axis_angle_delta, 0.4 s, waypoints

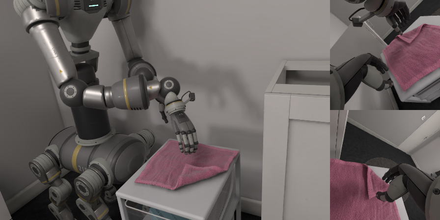R 627 -127 712, 0 -1 -100, 80 -61 0, 35, tips 13 16 104, 18 63 105, 3 63 106, -10 64 102, -23 65 92. L 478 7 721, 5 1 -100, -100 -4 -5, 27, tips 12 -20 104, 18 -59 105, 3 -60 105, -10 -60 102, -23 -62 92. Camera 1005 -783 1152, -53 76 -37, 84 53 -12

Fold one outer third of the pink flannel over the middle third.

right position: 0.0 0.1 -0.6; rotation: 0.49 -0.48 -0.73 0.8; gripper: 3.5; thumb: 0.0 0.0 0.0; index: 0.0 0.0 0.0; middle: 0.0 -0.1 -0.1; ring: 0.0 0.0 0.0; little: 0.0 0.0 0.0
left position: 0.0 0.0 -0.6; rotation: -0.56 -0.77 0.30 0.1; gripper: 2.8; thumb: 0.0 0.1 0.0; index: 0.0 0.0 0.0; middle: 0.0 0.0 0.0; ring: 0.0 0.0 0.0; little: 0.0 0.0 0.0
